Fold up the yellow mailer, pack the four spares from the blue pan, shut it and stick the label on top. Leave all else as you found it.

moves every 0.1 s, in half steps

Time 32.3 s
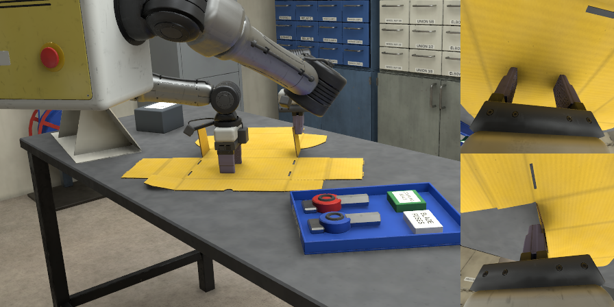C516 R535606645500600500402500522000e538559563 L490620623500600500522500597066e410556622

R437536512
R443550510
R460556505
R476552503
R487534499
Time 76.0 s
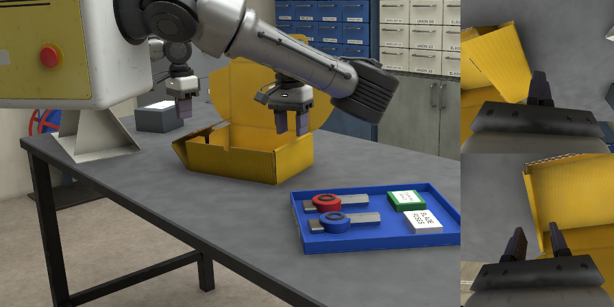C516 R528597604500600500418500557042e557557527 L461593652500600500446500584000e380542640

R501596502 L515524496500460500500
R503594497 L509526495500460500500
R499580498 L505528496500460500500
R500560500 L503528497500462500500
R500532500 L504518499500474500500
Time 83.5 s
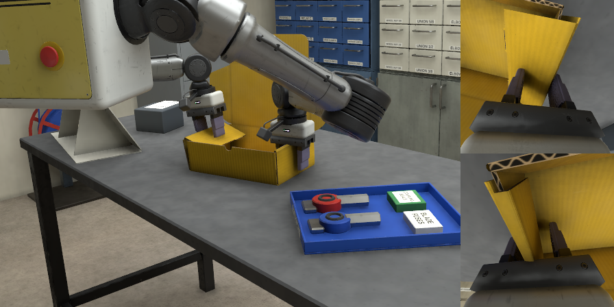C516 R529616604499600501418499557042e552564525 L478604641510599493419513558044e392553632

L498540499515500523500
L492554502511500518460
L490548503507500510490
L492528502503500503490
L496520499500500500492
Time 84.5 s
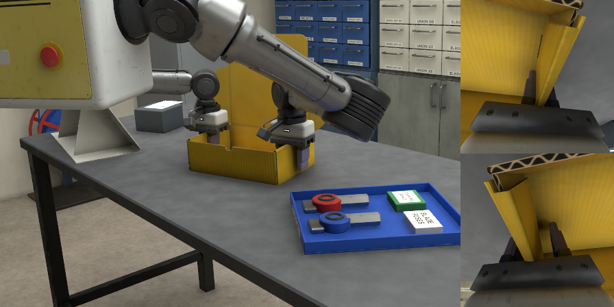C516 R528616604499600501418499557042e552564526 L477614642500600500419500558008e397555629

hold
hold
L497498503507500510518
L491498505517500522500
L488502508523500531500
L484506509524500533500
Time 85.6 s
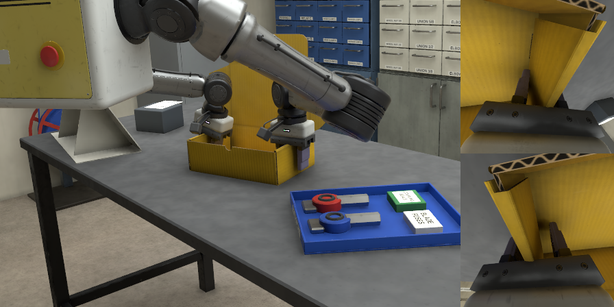C516 R529616604499600501418499557042e552564526 L475615643478596516422473556027e406552626

L489526505506500507503
L489526505
L489526505503498503500
hold
hold
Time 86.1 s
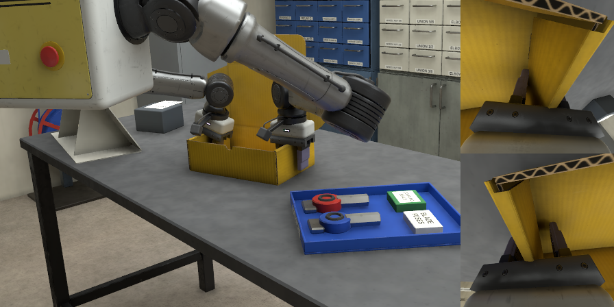C516 R529616604499600501418499557042e552564526 L475616644476596518423470556030e407552626

hold
hold
L490528503
L490530503
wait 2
L492512500496498495510e491500507
L496496499490498488512
L498492499486498481500
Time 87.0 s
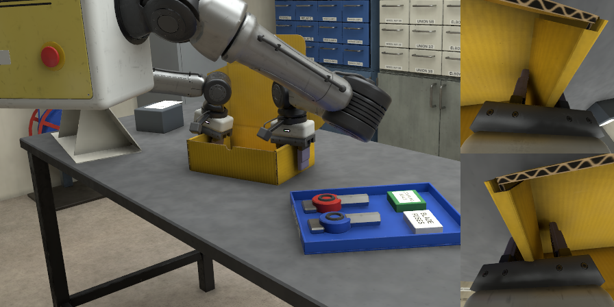C516 R529616604499600501418499557042e552564526 L475615643481597513421477557030e405551627

L501494496483500476500
L508498491482500472500
L512496490482500474500
L505484494487500483500
L499474498
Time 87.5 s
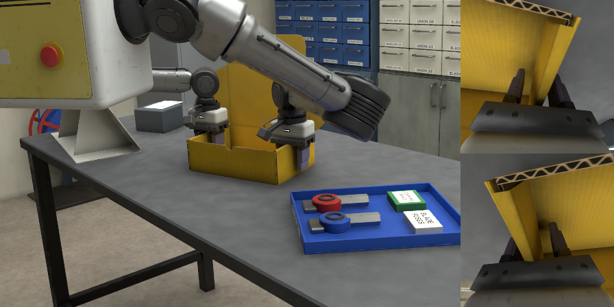C516 R529616604499600501418499557042e552564526 L477612642501600500419501558042e397554629

L499480498
hold
hold
hold
R501496496 L498468501
R501472496 L496436499
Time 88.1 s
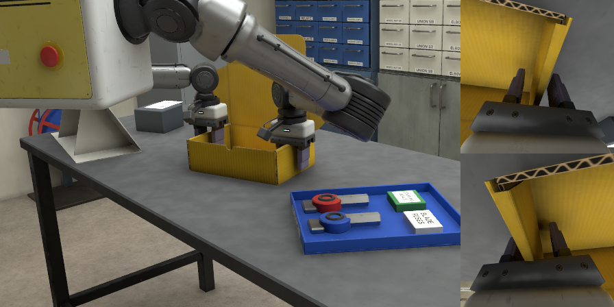C516 R529615604499600501418499557042e552564525 L477609642500600500419501558042e396552631

R499436496 L491422498
R501410498 L484430496500504500500e479466523
R507408494 L476444503500526500500
R510428485498498501538 L465462514500550500500
R532460458498490501500 L460474520500566500500
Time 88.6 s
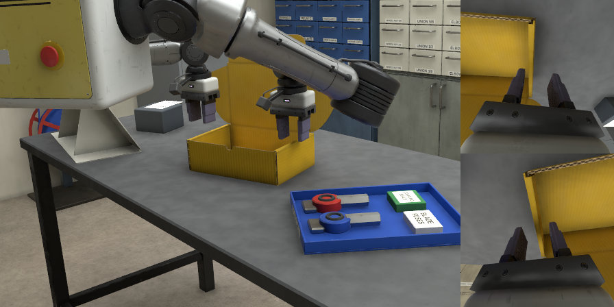C516 R530596602499600501417499556042e557557525 L472592643501600500430501572042e390544636

R555488430500480500500 L459476522500572500500
R574506410500474500500 L460478522501572502500
R579514405500470500500 L460478522501572502500
R581516404500470500500 L459476524500574500500
R581516404498470499500 L457476525500574500500e461468515
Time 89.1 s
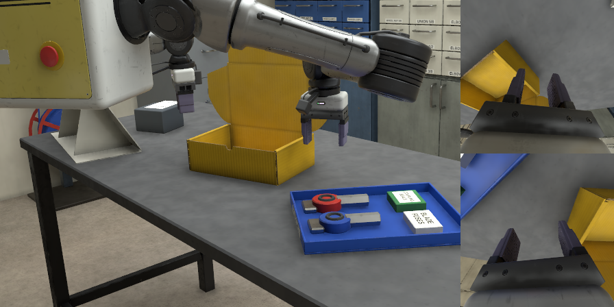C516 R547597581499600501407499536074e565541501 L461585649501600500488500599042e379538641

R581514404498470499500 L459476524500574500500
R581514404500470500500 L459478524500574500500
R581514404500470500500 L459478522500574500500
R581516404500470500500 L462478519501570502500
R581516404500470500500 L475486515501544502500
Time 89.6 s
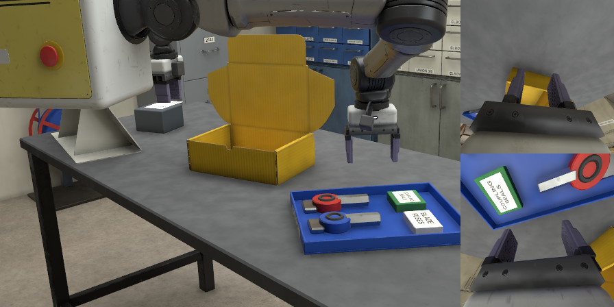C516 R568600556500600500400500510080e566514484 L450579654500600500551500586042e369531644

R577514411499472498500 L491496507500518500500
R550508442499482498500
hold
hold
R497500503
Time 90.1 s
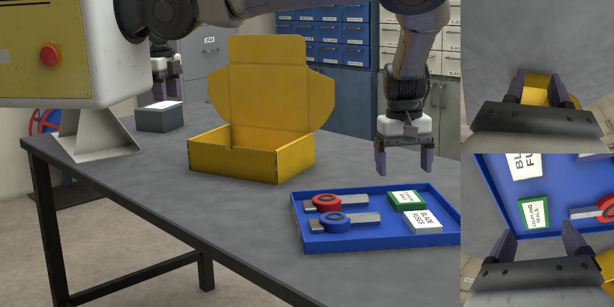C516 R579602543500600500400500496080e565504482 L449579655500600500558500581042e368531644

R500506500
R505538494500504500500
R504574493500506500500
R503582495
R499568498500502500500
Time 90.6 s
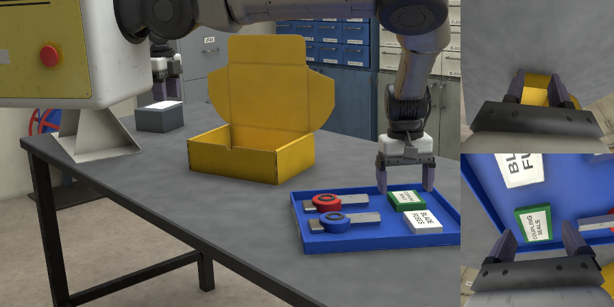C516 R580614542500600500400500499080e566513483 L449579655500600500558500581042e368531644

R500538500
R502514499
hold
R500500500500500500497 L500500500
hold
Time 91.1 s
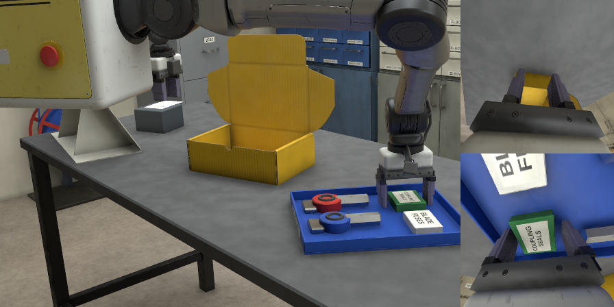C516 R580619542500600500400500500080e566517484 L449579655500600500558500582042e368531644

hold
hold
R500500500500500500497
hold
R500500500500500500497
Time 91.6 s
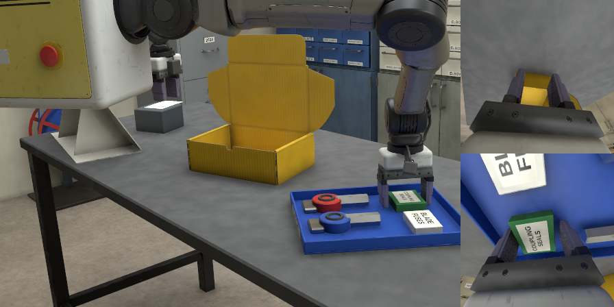C516 R580619542500600500400500500071e566517484 L449579655500600500558500582042e368531644

hold
R502500499500500500497
hold
R500500500500500500497
hold
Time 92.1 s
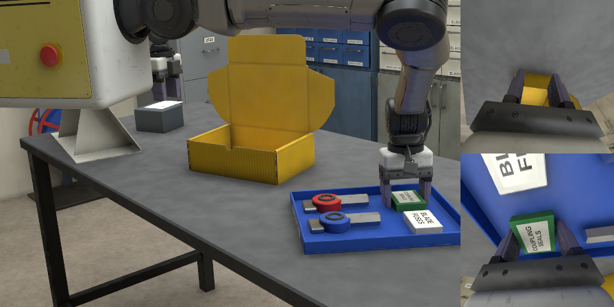C516 R580619542500600500400500500065e566517484 L449579655500600500558500582042e368531644

R500500500500500500497
hold
R500500500500500500497
hold
R500500500500500500497
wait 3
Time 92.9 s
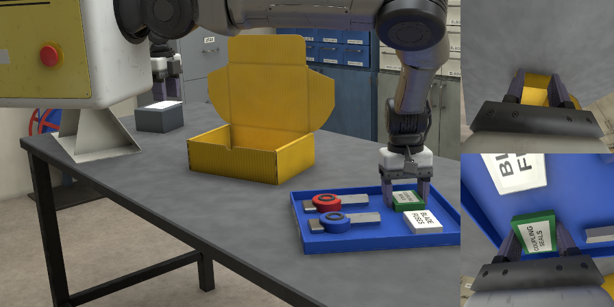C516 R580619542500600500400500500059e566517484 L449579655500600500558500582042e368531644

R496458507
R487418518500502500497
R472412548500508500500
R452436572498516501500
R434454596500520500500
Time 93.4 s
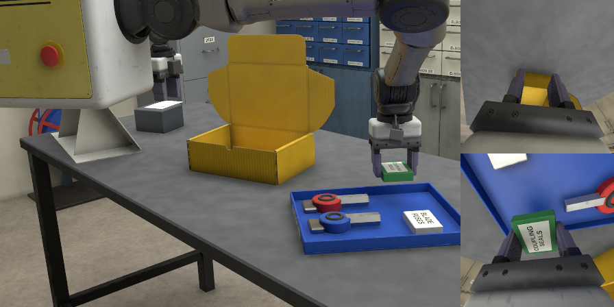C516 R574604551500600500400500505059e566512484 L450579655501600500558500581042e368531644

R427462608500522500500
R426464613500522500500e502600558
R426466613500522500500
R422468612500520500500
R419472609500522500500
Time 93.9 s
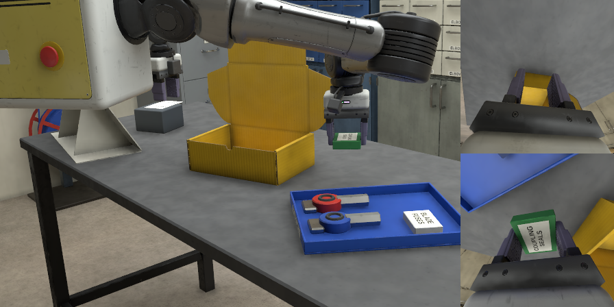C516 R555594579500600499403500525059e566537499 L449579655500600500558500582042e368531644

R413478604502522499500
R410486599502522499500
R402494593500522500500
R394500589500522500500
R390504588500522500500
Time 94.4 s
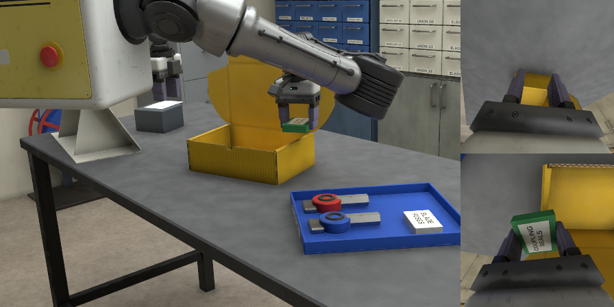C516 R530591605501600500410501544059e557556528 L449579655500600500558500582042e368531644

R391508585501522502500e450526610
R399516577501522502500e452514599
R415528566502520499500
R437556547500512500500
R460580528
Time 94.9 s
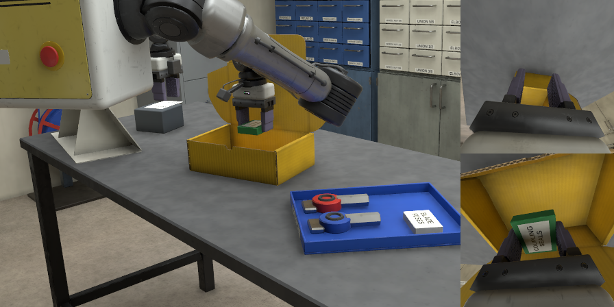C516 R506597623500600500419500559059e543563551 L449579655500600500558500581042e368531644

R484600511
R498606501
R503582497
R501548498502500499516
R502518499
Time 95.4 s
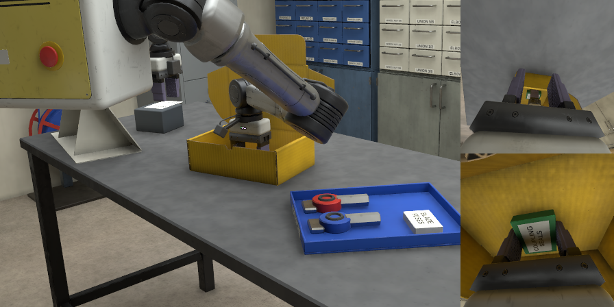C516 R504619625500600500419500559059e537571550 L449579655500600500558500582042e368531644

hold
hold
hold
R502500499
hold
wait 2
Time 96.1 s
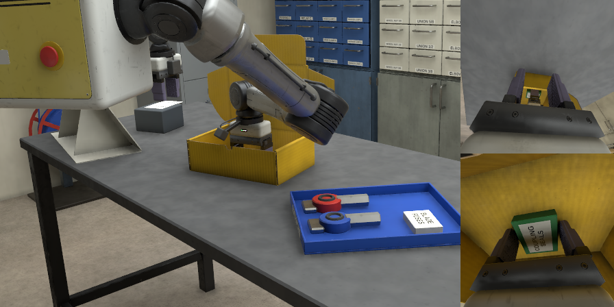C516 R504619624500600500419500559075e537571550 L449579655500600500558500582042e368531644

R500446500
R504392499e529462513
R521378488500498500500e540452503
R541402469498494501500
R567434445498488501500
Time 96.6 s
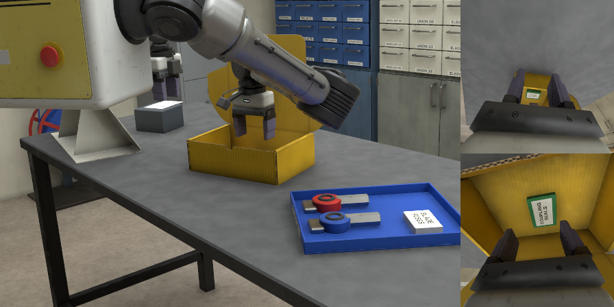C516 R508598622500600500418500557075e544563549 L449578655501600500558500582042e368531644

R589462427498482501500
R602476414500482500500
R603482410500482500497
R595490404500480500500
R585498398498480501500
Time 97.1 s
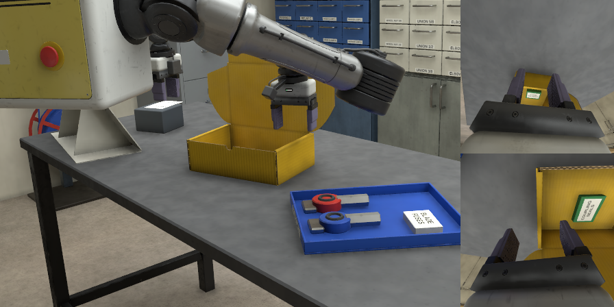C516 R533591600500600500410500543072e560551523 L449579655501600500558500582042e368531644

R577506391498482501500
R571512386500482500500
R566516381500482500500
R563516378500482500500
R563516378498480501497
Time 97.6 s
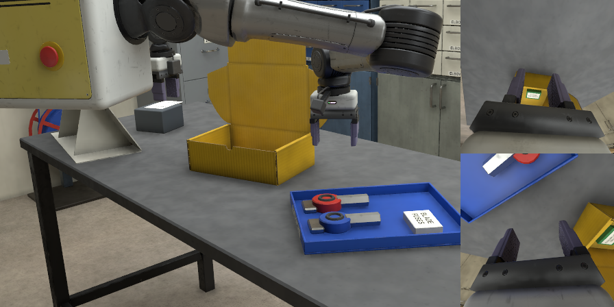C516 R551595570500600500404500528072e566528493 L449579655501600500558500582042e368531644

R563516380498480501500
R563518380500482500500
R563518380500482500500
R565516377500482500497e479404469
R563516380500482500500e479424477
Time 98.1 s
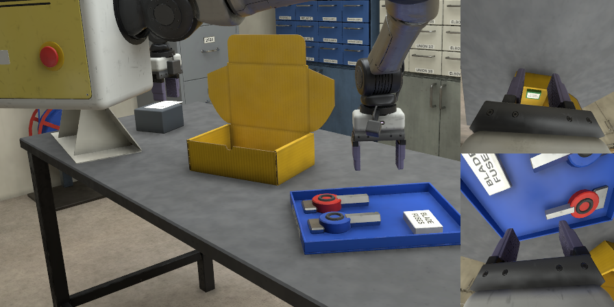C516 R568599539500600500401500511072e563498479 L449579655500600500558500582042e368531644

R563516380500482500500e482442480
R559516387500482500500e486456487
R538510429500488500500
R515506473
hold
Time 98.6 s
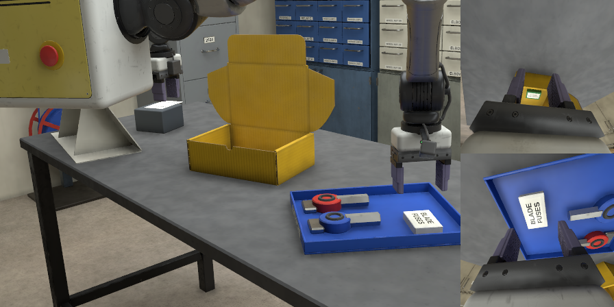C516 R580602517500600500400500499069e560488476 L449579655500600500558500582042e368531644

R499500502
hold
hold
hold
hold
hold
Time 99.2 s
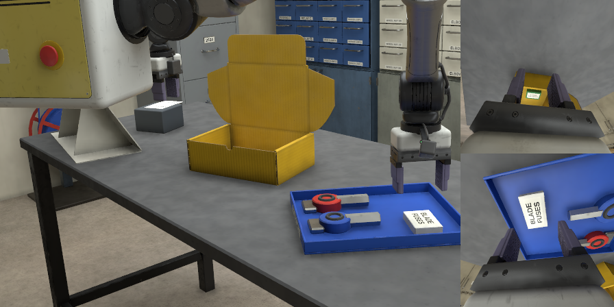C516 R580602517500600500400500499069e560488476 L449579655500600500558500582042e368531644

R502540491
R504576484
R501586487
R500568494
R501540498
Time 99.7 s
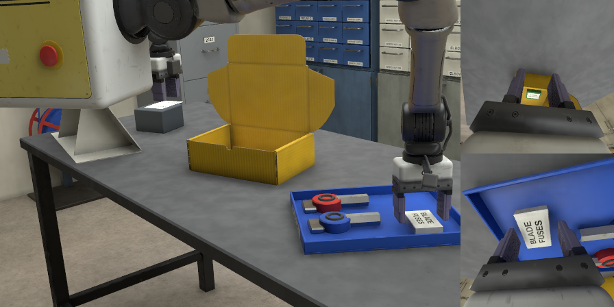C516 R580617515500600500400500499069e563500478 L449579655500600500558500582042e368531644

hold
hold
R501498502500502500497
hold
hold
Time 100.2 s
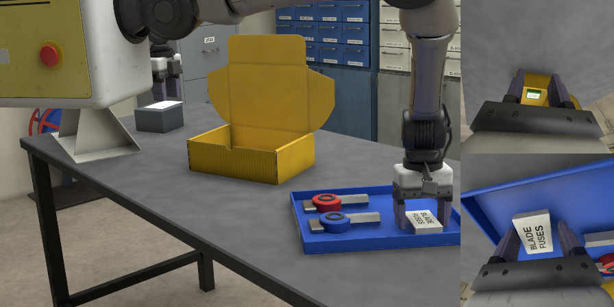C516 R580619515500600500400500500069e564501478 L449579655500600500558500582042e368531644

hold
hold
R500500500500500500497
hold
R500500500500500500497
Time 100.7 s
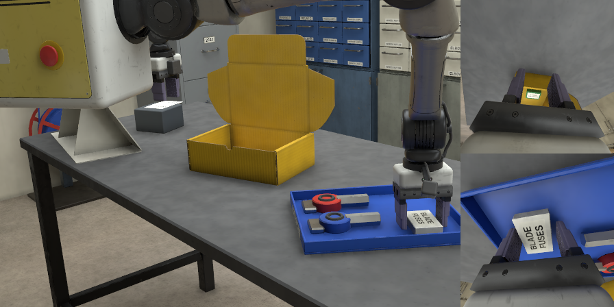C516 R580619515500600500400500500063e564501478 L449579655500600500558500582042e368531644

hold
R500500500500500500497
hold
R500500500500500500497
hold
